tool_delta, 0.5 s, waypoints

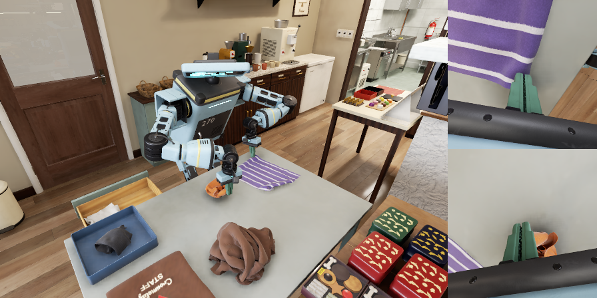R 28 773 895, 1 100 1, -86 1 -51, 2. L 184 824 1304, 12 99 -11, -73 17 67, 1. Base. Camera 1649, 0 51 86, 100 0 0

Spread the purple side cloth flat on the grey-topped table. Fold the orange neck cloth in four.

R481500403500500517501 L500500500500500499501 B500500500
